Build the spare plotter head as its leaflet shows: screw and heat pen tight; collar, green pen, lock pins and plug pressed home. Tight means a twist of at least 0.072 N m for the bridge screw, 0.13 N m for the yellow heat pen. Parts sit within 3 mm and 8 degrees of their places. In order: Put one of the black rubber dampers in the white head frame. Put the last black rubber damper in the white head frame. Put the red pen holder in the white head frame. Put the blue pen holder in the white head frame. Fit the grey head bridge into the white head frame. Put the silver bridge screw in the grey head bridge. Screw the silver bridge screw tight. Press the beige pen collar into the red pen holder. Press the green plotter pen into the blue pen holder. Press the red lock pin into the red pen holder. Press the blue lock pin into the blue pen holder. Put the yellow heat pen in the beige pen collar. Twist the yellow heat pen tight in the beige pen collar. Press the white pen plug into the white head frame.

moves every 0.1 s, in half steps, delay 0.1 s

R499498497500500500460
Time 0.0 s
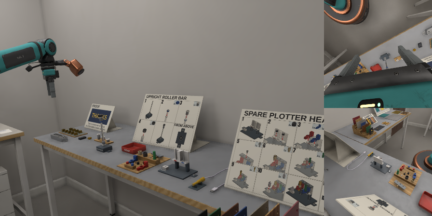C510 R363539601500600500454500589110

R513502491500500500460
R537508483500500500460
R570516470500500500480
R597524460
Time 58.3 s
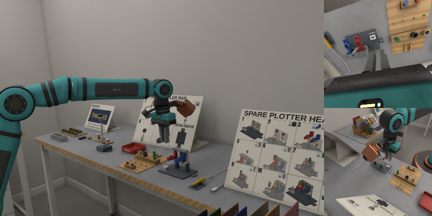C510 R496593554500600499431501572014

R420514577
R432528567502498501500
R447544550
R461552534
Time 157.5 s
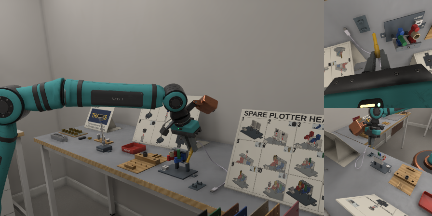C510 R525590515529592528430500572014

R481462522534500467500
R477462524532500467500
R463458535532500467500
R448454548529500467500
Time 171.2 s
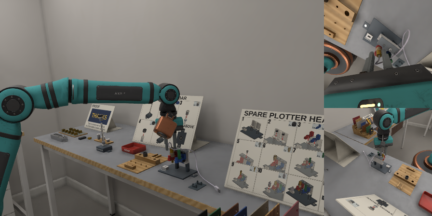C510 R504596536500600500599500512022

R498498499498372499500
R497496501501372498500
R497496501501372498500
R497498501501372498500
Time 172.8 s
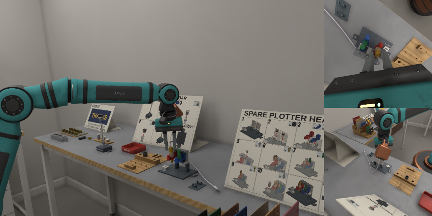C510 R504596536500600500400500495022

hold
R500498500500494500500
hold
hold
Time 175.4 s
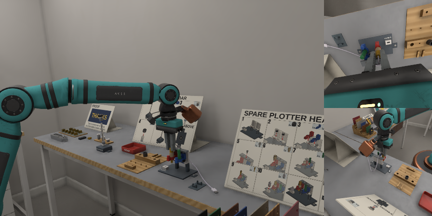C510 R504597536500600500434499575015

R500506500498634499500
R500506500498634499500
R498506499498634499500
R498506499498634499500
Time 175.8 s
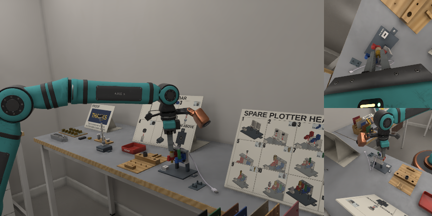C510 R504597536500600501507499600015

R498506499499634502500
R498506499499634502500
R498504499499634502500
R499504497497634501500
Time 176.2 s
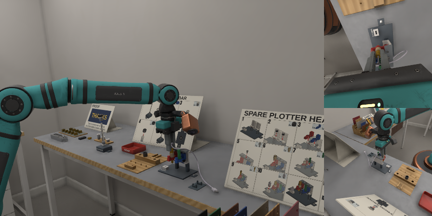C510 R504597536501600501576499565015

R497504496499634502500
R496504498499634502500
R496504498499636502500
R496504498499634502500
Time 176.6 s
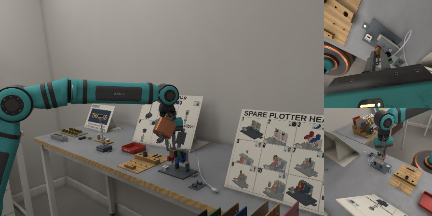C510 R504597536501600500600499491015

R496504498501634503500
R496504498501610503500
R498504499501568503500
R498504499499530502500
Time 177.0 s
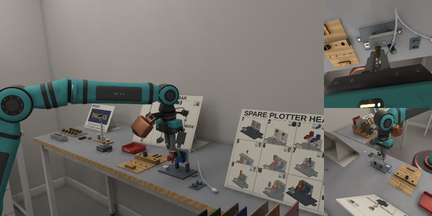C510 R504597536500600500568500427015

hold
R497504501500502500500
hold
R497502501500500500514
R498498499500500500505
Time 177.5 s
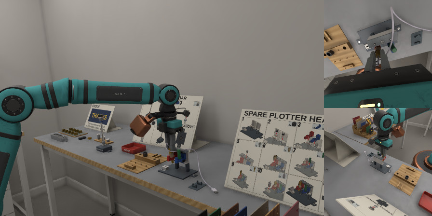C510 R504597536500600500563500422015

hold
R496492498
R496492500500492500500
R497492501500476500500
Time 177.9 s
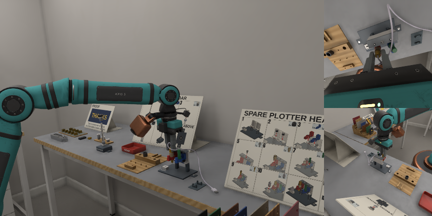C510 R504597536500600500563500422020

R497492501500448500500
R498494499500412500500
R498496499500384500500
R498496499501368498500
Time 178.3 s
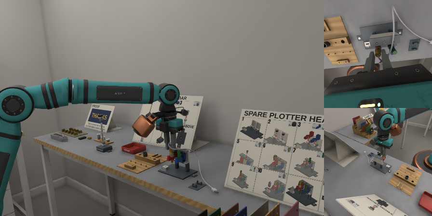C510 R504597536500600500581500441020

R497498501501364498500
R497496501501364498500
R497498501500364500500
R497498501500364500500
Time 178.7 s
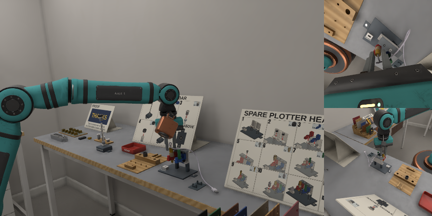C510 R504596536500600500596500527020

R497498501500364500500
R498496499501364498500
R498496499501366498500
R498496499501366498500
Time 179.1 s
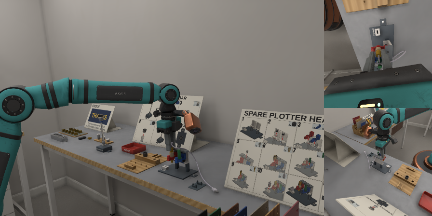C510 R504596536499600500556501583020

R497498501501366498500
R497498501501364498500
R497498501501364498500
R498496499500364500500
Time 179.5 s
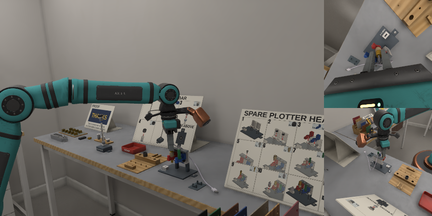C510 R504597536500600500479500598020

R498496499502364501500
R498498499502364501500
R497500501502388501500
R497504501500432500500
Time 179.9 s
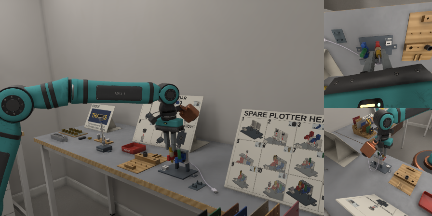C510 R504596536500600500414500551020

R497508501
R498508499
hold
R498500499
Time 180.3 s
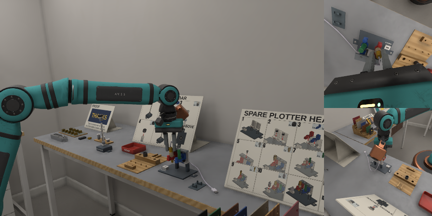C510 R504598536500600500403500523020

hold
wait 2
R497498501500500500497
R497498501500500500496
R497498501500500500509
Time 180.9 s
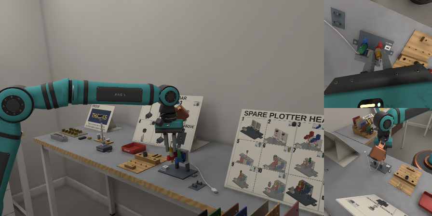C510 R504598536500600500403500524016

R497498501500500500497
R498496499500500500497
R498496499500500500497
hold
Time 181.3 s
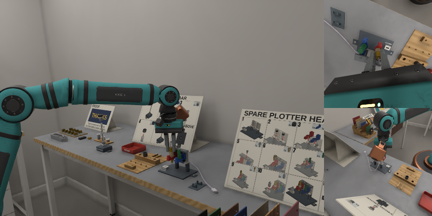C510 R504598536500600500403500524015

hold
R497498501500500500509
R497500501
R497504501
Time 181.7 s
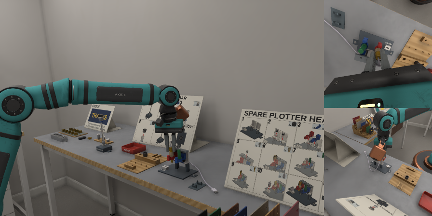C510 R504598536500600500403500524015

R497506501
R498510499
R498512499
R498514499500500500509
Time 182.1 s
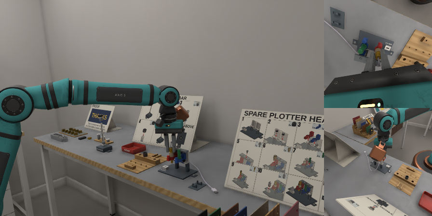C510 R504599536500600500403500524015

R497510501
hold
hold
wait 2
R498508504502500501490
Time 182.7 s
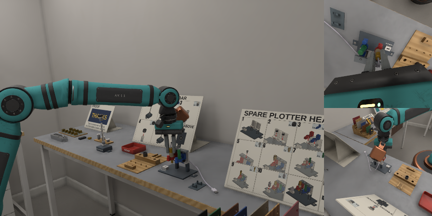C510 R504600535500600500403500524015

hold
R498504504
R498500504500502500500
R498500504500514500500
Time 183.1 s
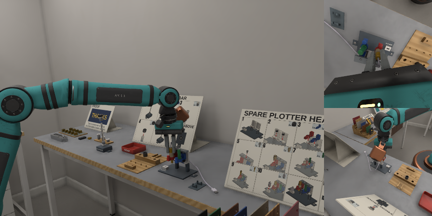C510 R504599535500600500403500524014

R498500504500532500500
R499502502501558498500
R499502502501574498500
R499502502501572498500
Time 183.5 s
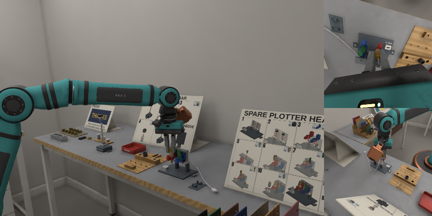C510 R504599536499600499408500539014

R499502502501560498500
R502502501501550498500
R502502501501546498500
R503502499499546497500
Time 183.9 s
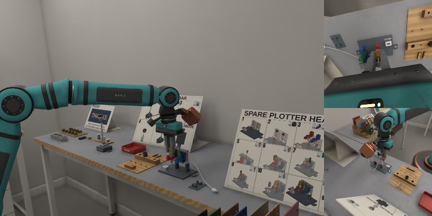C510 R503599536499600500429499570014

R503502499499546497500
R503502499499546497500
R505502498499546497500
R505502498499546497500
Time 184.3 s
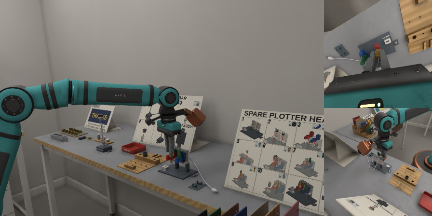C510 R503599536498600501449499586014

R506502496497546496500
R506502496498546495500
R506502496498544495500
R504502495499532497500
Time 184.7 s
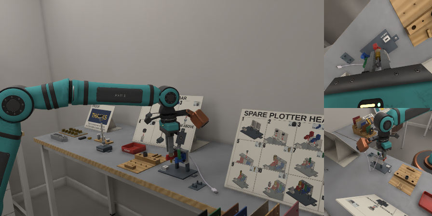C510 R503599537499600500472499596015

hold
hold
hold
R502502496499518497500
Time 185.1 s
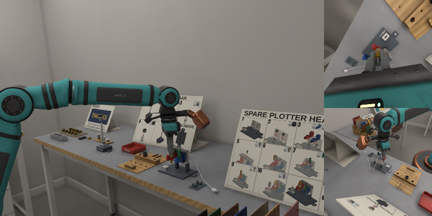C510 R503599536499600501485499599014

R502502496499530497500
R502502496498530499500
hold
hold
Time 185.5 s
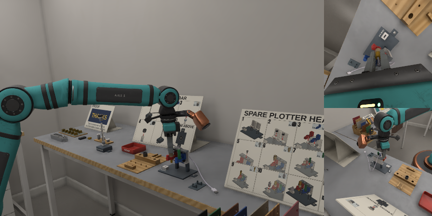C510 R503599536499600501496499600014

hold
R503502495499490497500
R503502495499476497500
R503502495499466497500
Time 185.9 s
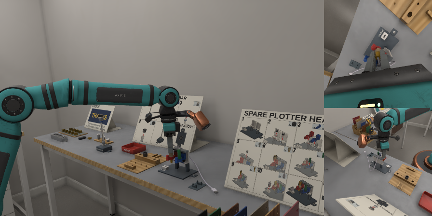C510 R503599536499600501498499600014

R502502496499468497500
R499502497498478499500
hold
hold
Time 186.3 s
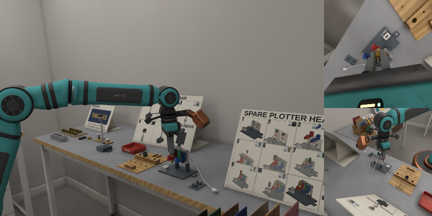C510 R504599536500600500480500598014

hold
R497500501500500500515
R497498501500500500506
hold
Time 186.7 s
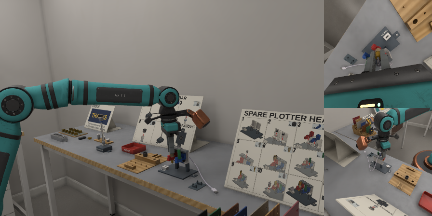C510 R504600536500600500478500598029

R498492499
R496472498
R499450497500498500500
R504422491499496502500
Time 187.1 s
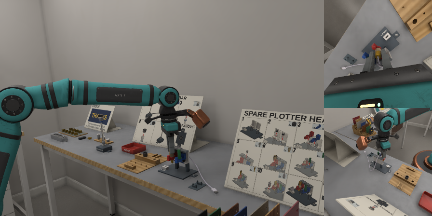C510 R504599536500600500478500598020

R515408478496488503500
R533426450487464509500
R554456422478434518500
R569484398471414524500
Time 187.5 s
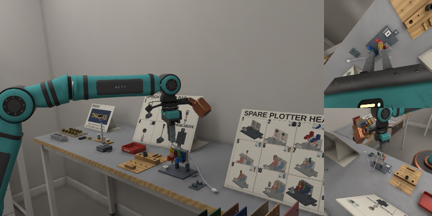C510 R506585532499600498471502596020

R580496390467406526500
R582496382467406526500
R584494383465404525500
R583500385465404525500
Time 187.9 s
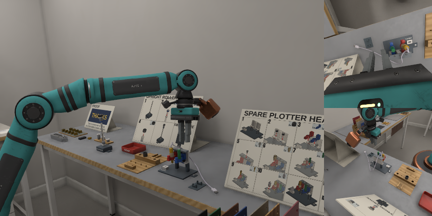C510 R519583515491597478426509567020

R579506392466404524500
R570526407472418522500
R560550422476436517500
R541578447484460510500
